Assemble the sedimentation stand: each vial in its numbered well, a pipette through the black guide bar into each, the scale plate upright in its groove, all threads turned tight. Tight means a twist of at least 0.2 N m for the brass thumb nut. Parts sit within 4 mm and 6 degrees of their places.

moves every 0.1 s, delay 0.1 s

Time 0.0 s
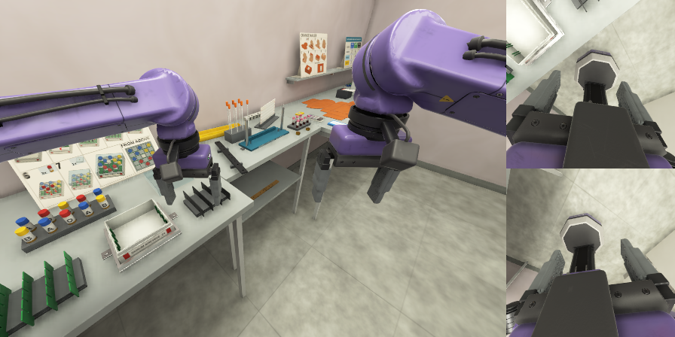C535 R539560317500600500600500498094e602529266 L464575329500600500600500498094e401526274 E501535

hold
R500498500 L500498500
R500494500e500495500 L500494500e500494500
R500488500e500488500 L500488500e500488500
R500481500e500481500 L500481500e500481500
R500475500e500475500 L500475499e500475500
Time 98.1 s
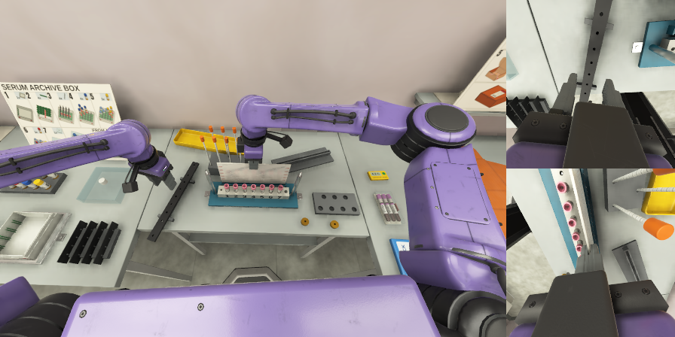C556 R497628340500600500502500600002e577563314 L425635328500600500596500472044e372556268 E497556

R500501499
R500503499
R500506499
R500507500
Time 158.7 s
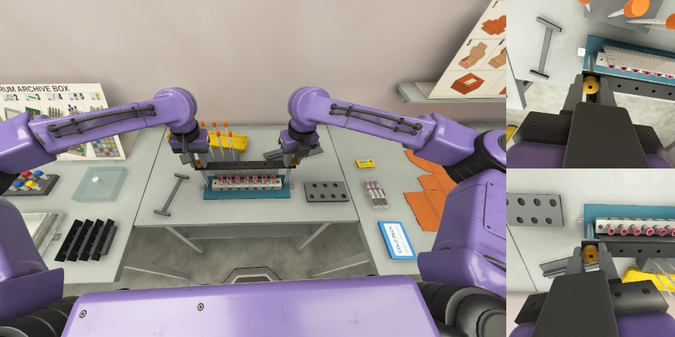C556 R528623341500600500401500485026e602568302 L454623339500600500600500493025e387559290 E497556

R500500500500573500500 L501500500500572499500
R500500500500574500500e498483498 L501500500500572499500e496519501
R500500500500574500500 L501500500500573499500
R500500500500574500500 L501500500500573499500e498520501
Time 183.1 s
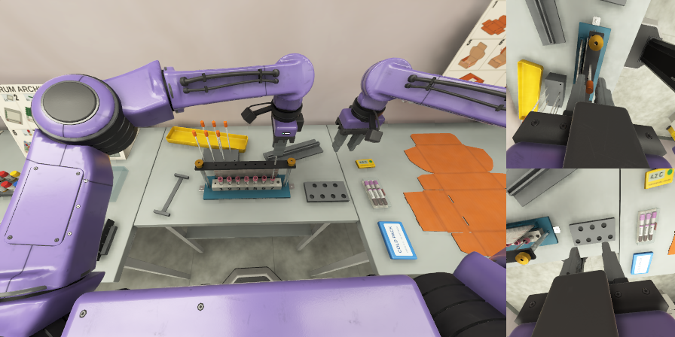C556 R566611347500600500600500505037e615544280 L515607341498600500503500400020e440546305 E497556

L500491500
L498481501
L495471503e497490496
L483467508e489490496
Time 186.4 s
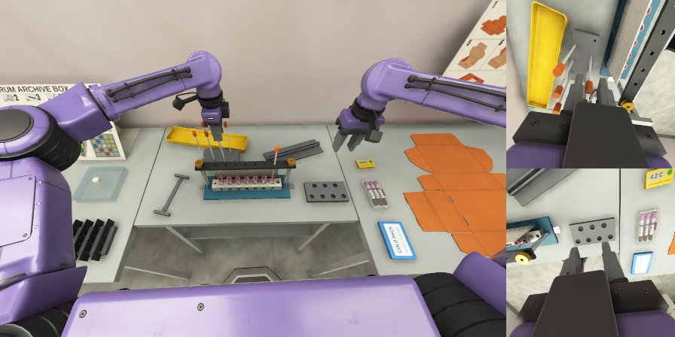C556 R566612347500600500600500505037e615544280 L468616363500600500502500400025e409557304 E497556

hold
hold
hold
L500499500
L499493500
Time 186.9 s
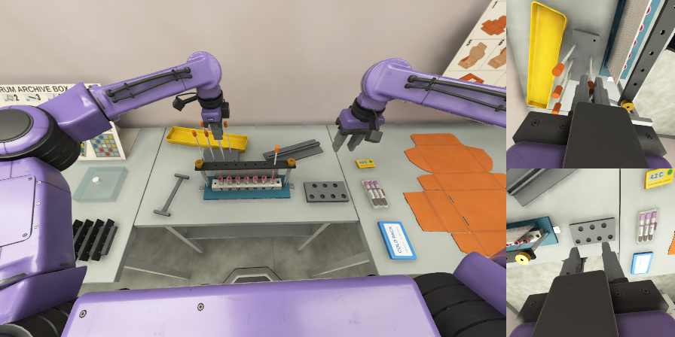C556 R566612347500600500600500505037e615544280 L468616363500600500502500400011e409557304 E497556

L499485500
L500469500
L501455499e505481496
L508444495e510476496
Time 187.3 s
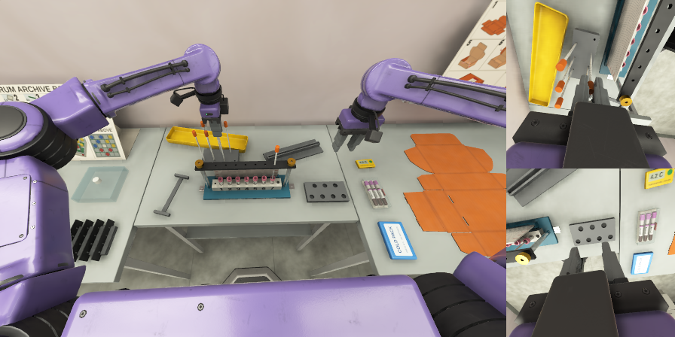C556 R566612347500600500600500505037e615544280 L468609363500600500503500400011e409553303 E497556

L517440490
L530442483
L541446476
L550452471
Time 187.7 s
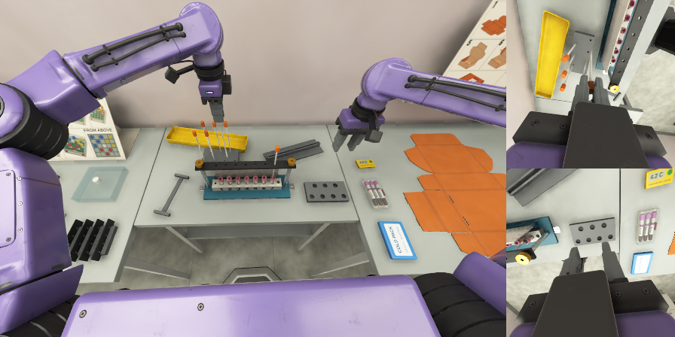C556 R566611347500600500600500505037e615544280 L475591359500600500503500400011e415544301 E497556

L554455468e534472494
L556458467e537475494
L556460467
L552466469
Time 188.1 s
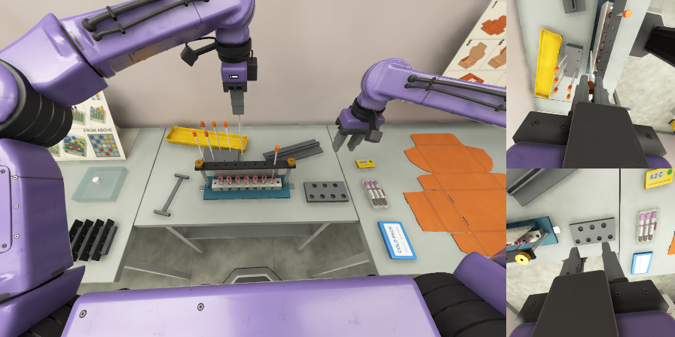C556 R566612347500600500600500505037e615544280 L492577350500600500502500400011e426536300 E497556

L548475471
L538490477
L528504483
L516513490
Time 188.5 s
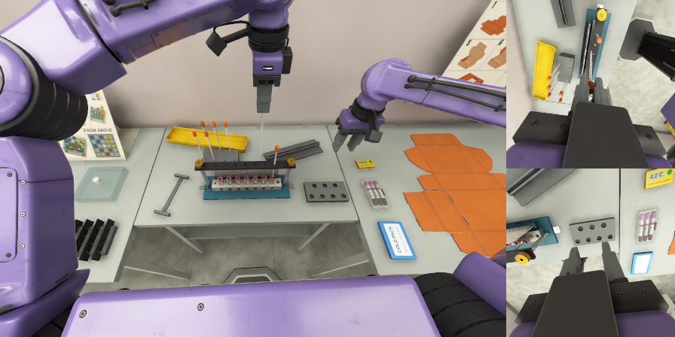C556 R566612347500600500600500505037e614544280 L505572342500600500503500400011e435531298 E497556

L507515495
L502511499e498506504
hold
hold
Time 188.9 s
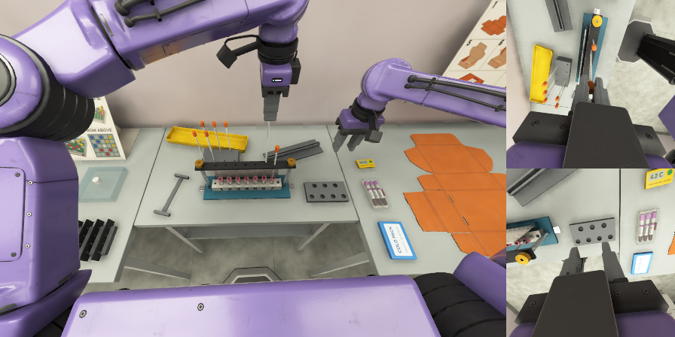C556 R566612347500600500600500505037e615544280 L507576341500600500502500400011e436533298 E497556

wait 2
L499500500
L498501500
L497503499
L498504499
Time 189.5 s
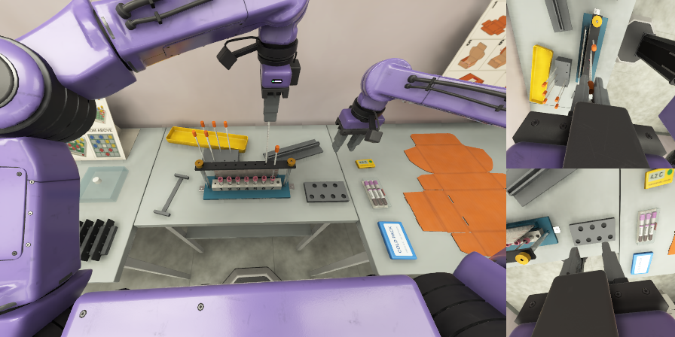C556 R566612347500600500600500505037e615544280 L506576341500600500502500400011e435533298 E497556

L499506499
L500506500
L500507500
L500506500
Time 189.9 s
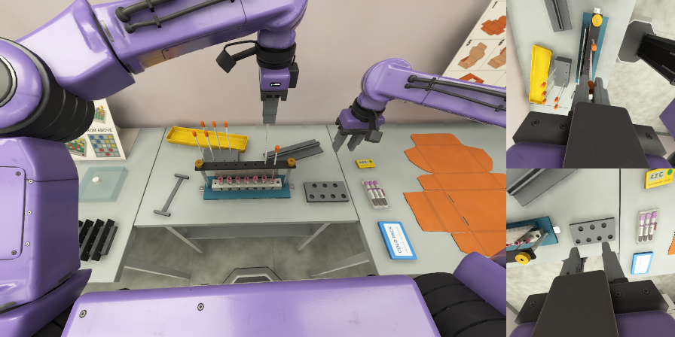C556 R566612347500600500600500505037e615544280 L506578341500600500502500400011e434533299 E497556

L500505500
hold
L500502500
hold
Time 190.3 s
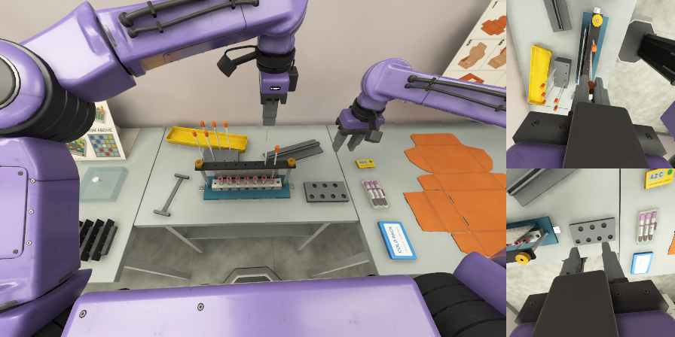C556 R566612347500600500600500505037e615544280 L506579341500600500502500400011e434534299 E497556

hold
hold
L500505500
L500512500
L500526500
